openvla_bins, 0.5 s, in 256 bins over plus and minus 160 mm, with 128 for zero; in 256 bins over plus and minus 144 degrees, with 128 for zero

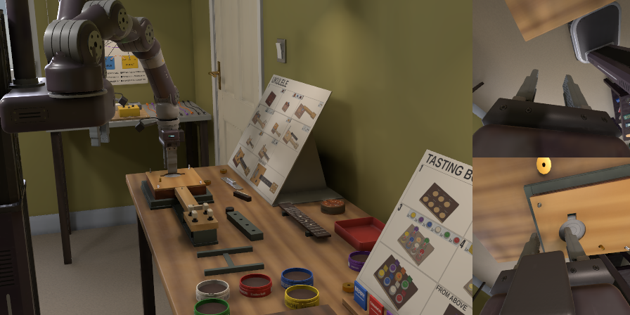R -207 29 1897, 3 97 24, 28 22 -93, 52. L -449 -55 1990, 3 97 24, -28 24 -93, 50. Base. Camera 549, -3 -97 -24

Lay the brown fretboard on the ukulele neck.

187 124 61 128 105 122 141 128 128 128 128 128 128 137 128 128 128
